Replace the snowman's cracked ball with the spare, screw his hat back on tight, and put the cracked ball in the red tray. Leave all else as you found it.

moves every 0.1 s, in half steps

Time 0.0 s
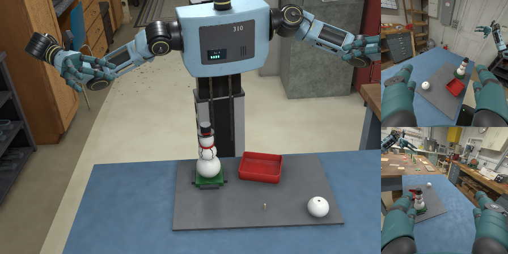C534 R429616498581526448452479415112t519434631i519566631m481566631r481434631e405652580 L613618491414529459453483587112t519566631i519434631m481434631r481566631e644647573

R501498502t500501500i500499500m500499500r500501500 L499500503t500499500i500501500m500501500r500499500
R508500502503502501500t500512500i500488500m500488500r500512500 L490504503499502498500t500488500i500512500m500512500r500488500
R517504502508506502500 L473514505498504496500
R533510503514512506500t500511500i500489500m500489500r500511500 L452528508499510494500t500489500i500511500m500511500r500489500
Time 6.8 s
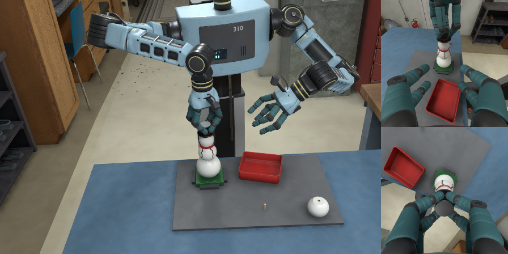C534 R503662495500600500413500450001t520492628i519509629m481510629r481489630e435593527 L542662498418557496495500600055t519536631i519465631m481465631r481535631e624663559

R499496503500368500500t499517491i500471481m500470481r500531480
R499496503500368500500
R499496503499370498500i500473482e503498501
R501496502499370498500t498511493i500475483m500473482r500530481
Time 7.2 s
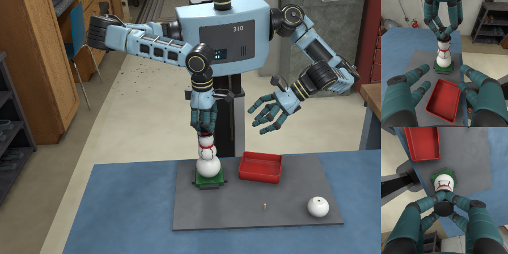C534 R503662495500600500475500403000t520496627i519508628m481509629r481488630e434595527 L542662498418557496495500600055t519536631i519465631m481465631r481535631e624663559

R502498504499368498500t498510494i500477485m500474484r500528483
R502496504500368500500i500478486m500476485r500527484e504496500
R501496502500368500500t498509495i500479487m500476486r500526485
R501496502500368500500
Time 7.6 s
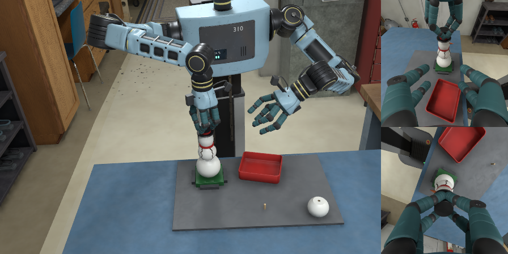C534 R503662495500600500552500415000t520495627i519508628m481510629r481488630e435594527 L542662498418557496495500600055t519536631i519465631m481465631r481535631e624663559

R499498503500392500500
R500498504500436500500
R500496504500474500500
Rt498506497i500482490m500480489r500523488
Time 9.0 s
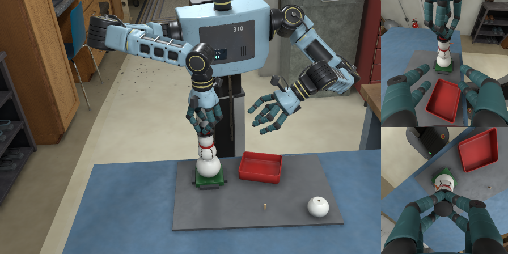C534 R503662495500600500580500440000t520494627i519508628m481510629r481487630e434595527 L543662498418557496495500600055t519536631i519465631m481465631r481535631e624663559

Rt499487503i500510502m500508501r500496500
Rt499484504i500514503m500512502r500491501
Rt499484503i500516502m500513502r500490501
Rt499490502i500513502
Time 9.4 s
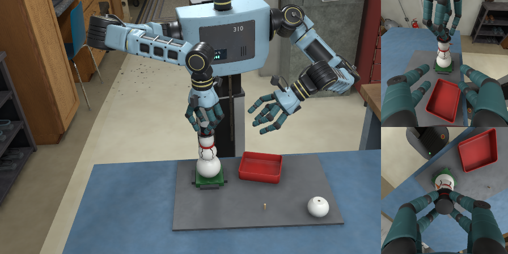C534 R503661495500600500580500440023t519480631i519519631m481519631r481480631e434595527 L543661498418557496495500600055t519536631i519465631m481465631r481535631e624663559

Rt499497500i500505500m500504500r500497500
Rt499501500i500501500m500501500
R501500502500524500500i500498500
R502500504500568500500i500498500m500499500
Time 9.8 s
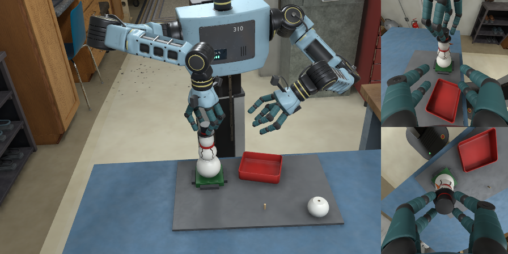C534 R503662495500600500578500438030t518477631i519524631m481523631r481477631e434595527 L543662498418557496495500600055t519536631i519465631m481465631r481535631e624663559

R500500504500606500500e506486503
R499498503500626500500
R499498503499632498500
R499498503499634498500e509482504
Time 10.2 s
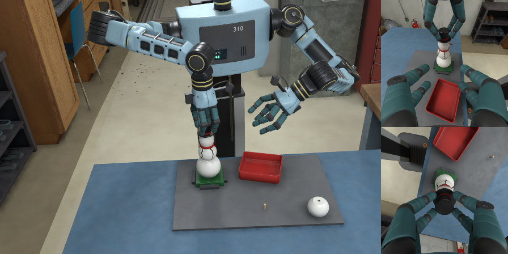C534 R503662495500600500521500402029t518478631i519523631m481522631r481477631e436591528 L543662498418557496495500600055t519536631i519465631m481465631r481535631e624663559

R499498503500634500500
R499500503500634500500
R501498502500634500500
R501498502498634501500e513480507
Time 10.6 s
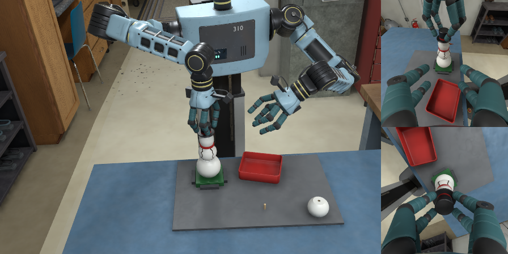C534 R503662495500600500443500418028t518478631i519522631m481522631r481477631e437587530 L542662498418557496495500600055t519536631i519465631m481465631r481535631e624663559

R501498502498634501500e505496502
R499500503500634500500
R499500503500634500500e499504498
R499498503500634500500e501500497
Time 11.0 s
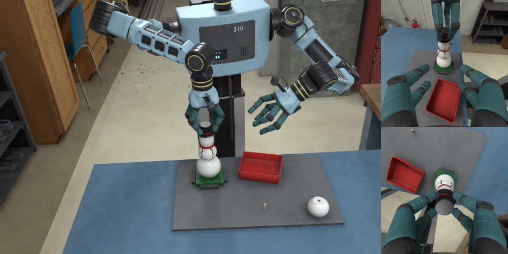C534 R503662495500600500401500485028t518478631i519522631m481522631r481477631e438586530 L543662498418557496495500600055t519536631i519465631m481465631r481535631e624663559

R499498503498634501500e501502497
R499498503498634501500e501502497
R499500503500634500500e501504497 L499500503
R501500502500634500500e500504496
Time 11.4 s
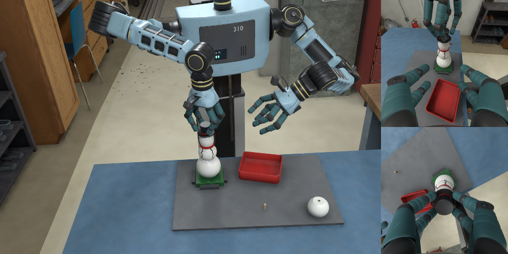C534 R503662495500600500421500562028t518478631i519522631m481522631r481477631e438586530 L543662498418557496495500600055t519536631i519465631m481465631r481535631e624663559

R501500502500634500500
R501498502500632500500e501502497
R499498503500632500500e503500501
R499498503500634500500e498508496
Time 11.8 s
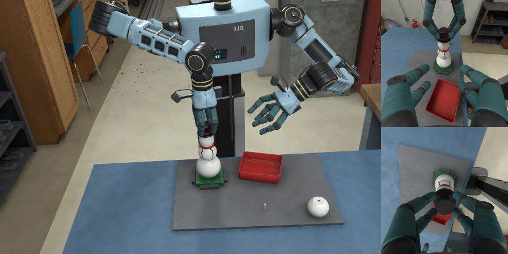C534 R503662495500600500490500600028t518478631i519522631m481522631r481477631e438586530 L542662498418557496495500600055t519536631i519465631m481465631r481535631e624663559

R499498503500634500500e502500499
R499500503500634500500e503500496
R499500503500634500500e503502496
R499500503500634500500e504498500
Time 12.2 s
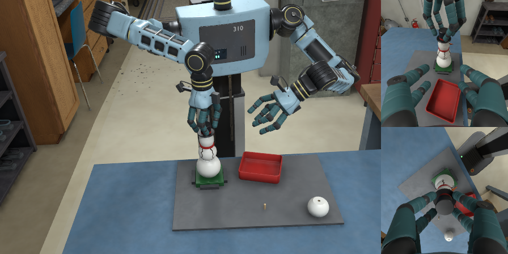C534 R503662495500600500566500575028t518478631i519522631m481522631r481477631e438586530 L542662498418557496495500600055t519536631i519465631m481465631r481535631e624663559

R499498503500634500500e501504497
R501498502500634500500
R501498502500610500500e507494501
R499500503500566500500
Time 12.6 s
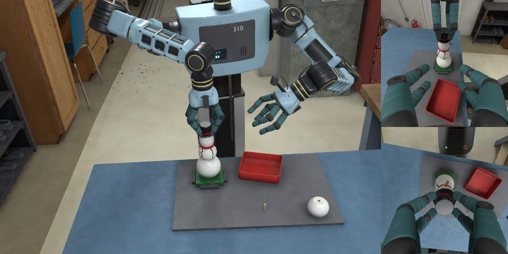C534 R503662495500600500600500507028t518478631i519522631m481522631r481477631e439585531 L542662498418557496495500600055t519536631i519465631m481465631r481535631e624663559

hold
hold
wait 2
R501498502
Rt500505500i500494500m500494500r500505500
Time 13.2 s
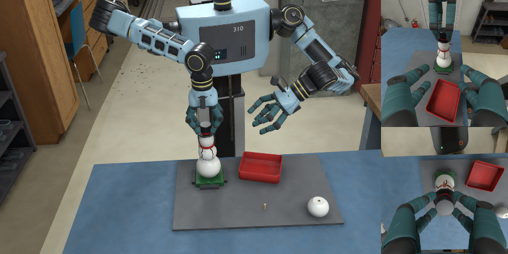C534 R503662495500600500600500495028t518478631i519522631m481522631r481477631e439585531 L542662498418557496495500600055t519536631i519465631m481465631r481535631e624663559

Ri500490500m500490500r500510500
Rt500505500i500495500m500495500
Rt500506500i500495500m500495500r500505500
Rt500501500i500499500m500499500r500501500
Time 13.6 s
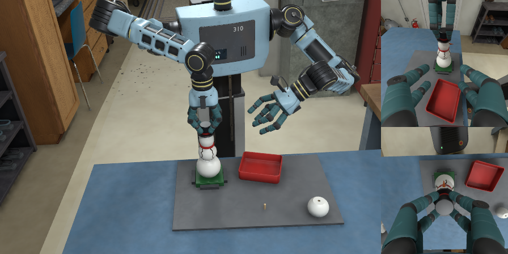C534 R503662495500600500600500495016t518484631i519516631m481515631r481486631e439585531 L542662498418557496495500600055t519536631i519465631m481465631r481535631e624663559

Rt500507497i500488496m500489496r500510496
Rt500512494i500479490m500480491r500519491
Rt500514493i500478489m500478489r500521489
R499498503500494500500t500514494i500478489r500519491
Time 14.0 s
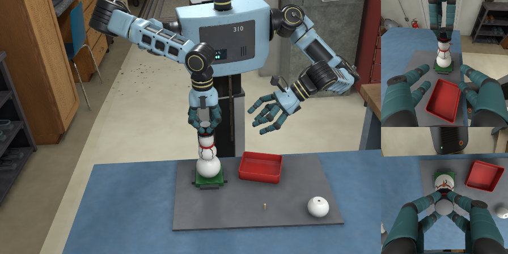C534 R503662495500600500600500495009t519487630i519512630m481509629r481490629e439585531 L542662498418557496495500600055t519536631i519465631m481465631r481535631e624663559

R499498503500456500500i500477488r500518491
R499496503500412500500t499514494i500476488m500483491r500519491e491518491
R499496503500380500500t499514494i500475487m500482491r500519490
R499496503500368500500t499516493i500473485m500480489r500521489e487528489
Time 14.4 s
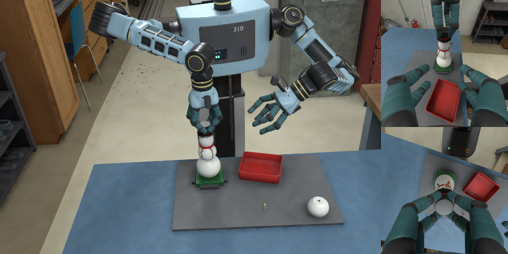C534 R503662495500600500593500536008t519488629i519512630m481508629r481491629e437587530 L542662498418557496495500600055t519536631i519465631m481465631r481535631e624663559

R499498503500366500500t499518492i500471483m500478488r500523487
R499498503500366500500t499517492i500472484m500479488
R501498502500366500500t499516492i500473484m500478486e493522490
R501496502499366498500t499515493i500474486m500479488r500521488
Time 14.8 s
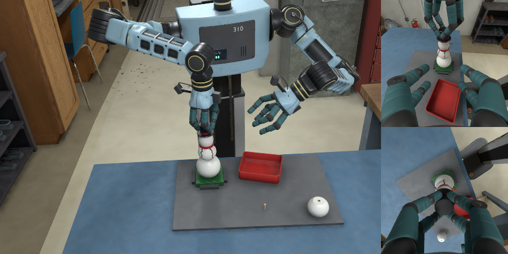C534 R503662495500600500538500593007t519488629i519512630m481507629r481492629e436591528 L542662498418557496495500600055t519536631i519465631m481465631r481535631e624663559

R499496503499366498500t499514494i500475487m500481489r500520489e491524491
R499496503498366501500i500476487r500519489
R500498504498366501500t499513494i500477488m500482490r500519490e501504497
R500498504500366500500m500483490r500518490
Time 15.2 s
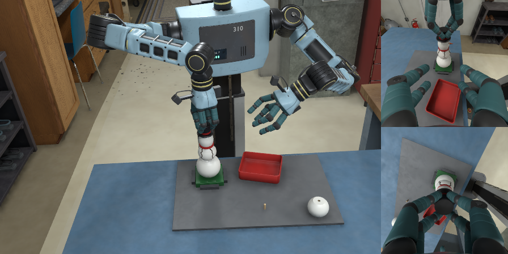C534 R503662495500600500459500591007t520488630i519512630m481507629r481492629e435594527 L542662498418557496495500600055t519536631i519465631m481465631r481535631e624663559

R500498504500366500500i500478489m500483491
R501496502500366500500t499512495r500517491e502498499
R499496503500366500500
R499496503500366500500m500484491
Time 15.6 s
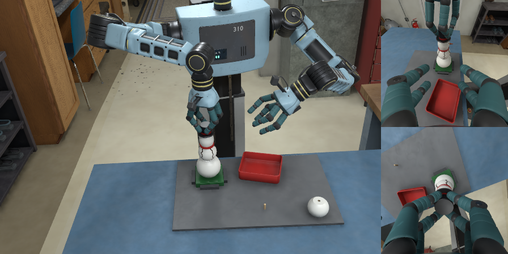C534 R503662495499600500405500532008t520488630i519512630m481507629r481492629e435594527 L542662498418557496495500600055t519536631i519465631m481465631r481535631e624663559

R499498503500366500500e500500500
R499496503500366500500
R501496502500366500500
R501496502502366499500e502500499
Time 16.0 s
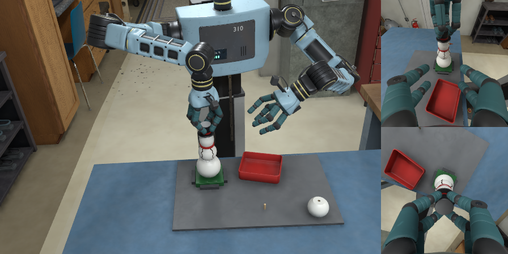C534 R503662495500600500412499453008t520488630i519512630m481507629r481492629e434594527 L542662498418557496495500600055t519536631i519465631m481465631r481535631e624663559

R499498503502366499500t499511495i500479490m500485492r500516492
R499496503500366500500
R500496504500366500500e502498499
R499496503500366500500
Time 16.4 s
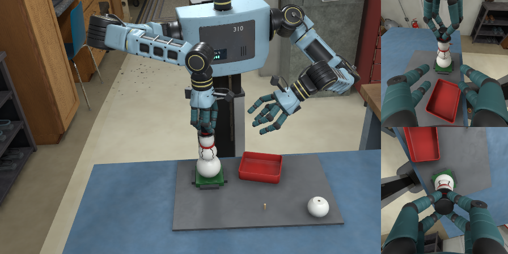C534 R503661495500600500473500404008t520488630i519512630m481507629r481491629e434594527 L542662498418557496495500600055t519536631i519465631m481465631r481535631e624663559

R499496503500366500500
R499498503500366500500e504502498
R499498503500366500500
R501498502501374502500
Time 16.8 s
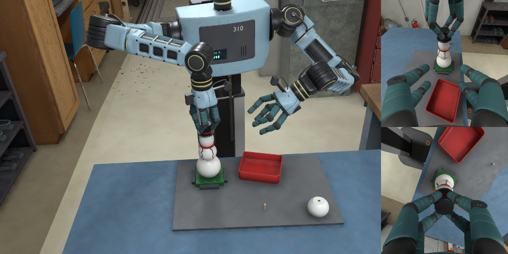C534 R503662495500600500551500414008t520488630i519512630m481507629r481491629e434594527 L542662498418557496495500600055t519536631i519465631m481465631r481535631e624663559

R501496502500412500500
R501496502500454500500
hold
hold
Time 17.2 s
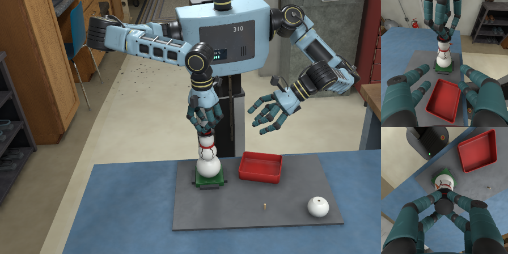C534 R503661495500600500581500441008t520488630i519512630m481507629r481491629e434595527 L542662498418557496495500600055t519536631i519465631m481465631r481535631e624663559

hold
Rt499508497i500484493m500489494r500512494
Rt500503499i500494498m500496498r500504498
Rt500499500i500501500m500501500r500499500
Rt500497500i500503500m500503500r500497500
Rt500495500i500505500m500505500r500495500
Rt499491501i500508500m500513501r500489501
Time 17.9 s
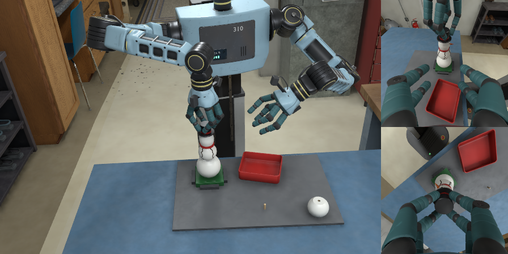C534 R503661495500600500580500441017t520483630i519517631m481511629r481487630e434595527 L542662498418557496495500600055t519536631i519465631m481465631r481535631e624663559

R500498504t499490500i500508499m500515501r500487501
Rt499495501i500505500m500515502r500488502
R499498503498508501500t499499500i500502500m500505501r500495501
R499500503498546501500r500500501
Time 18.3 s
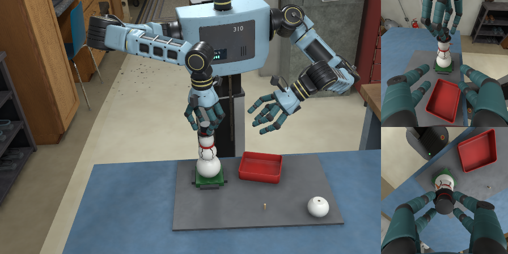C534 R503661495500600500579500438030t519477631i519523631m481525631r481476631e434595527 L542662498418557496495500600055t519536631i519465631m481465631r481535631e624663559

R499500503500588500500m500497500r500502500
R499500503500620500500t500501500m500498500
R501498502500632500500e509480504
R501498502500634500500
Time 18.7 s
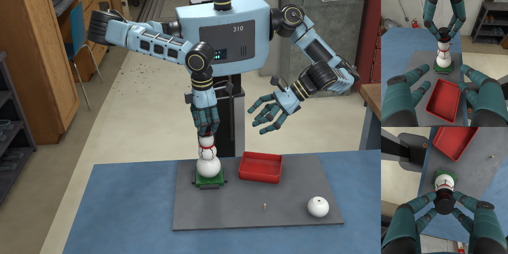C534 R503661495500600500520500402029t519478631i519523631m481522631r481478631e435591528 L542662498418557496495500600055t519536631i519465631m481465631r481535631e624663559

R499498503500634500500
R499498503500634500500
R499498503500634500500e511480508
R501498502498634501500
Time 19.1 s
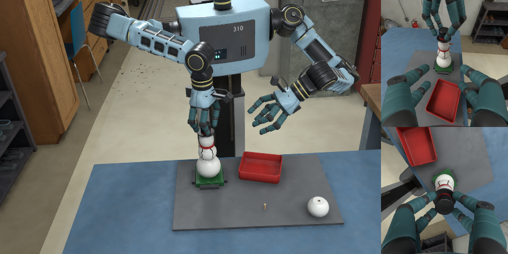C534 R503661495500600500443500418029t519478631i519523631m481522631r481478631e437587530 L542662498418557496495500600055t519536631i519465631m481465631r481535631e624663559

R499500503498634501500e505494502
R499500503498634501500e503496501
R499500503499634498500e498506496
R499498503500634500500e501502497
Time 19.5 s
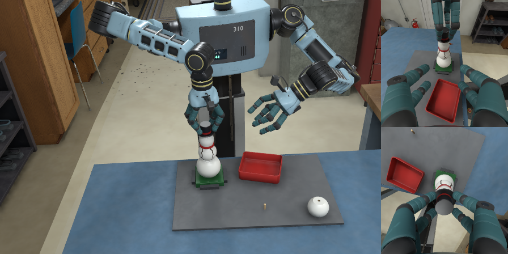C534 R503661495500600500401500486029t519478631i519523631m481522631r481478631e438586530 L542662498418557496495500600055t519536631i519465631m481465631r481535631e624663559

R499498503500636500500e504498498
R501500502500636500500e504500498
R501500502498634501500e504496500
R501500502500634500500e501504497
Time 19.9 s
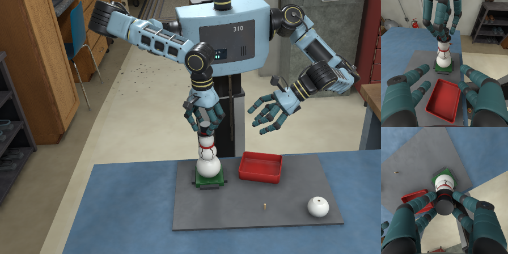C534 R503661495500600500422500562029t519478631i519523631m481522631r481478631e438586530 L542662498418557496495500600055t519536631i519465631m481465631r481535631e624663559

R499498503500634500500e504500498
R499500503500634500500e500506496
R499500503500634500500e504500498
R499500503500634500500e501504497
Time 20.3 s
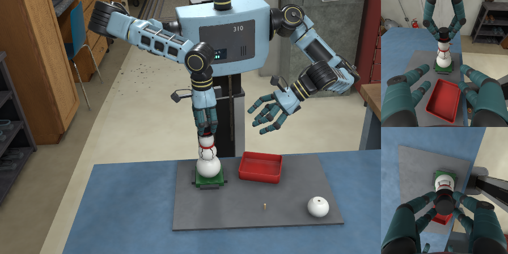C534 R503661495500600500492500600029t519478631i519523631m481522631r481478631e438586530 L542662498418557496495500600055t519536631i519465631m481465631r481535631e624663559

R499498503500634500500e504500498
R499498503500634500500e504500498
R501498502500636500500e503502496
R501500502500636500500
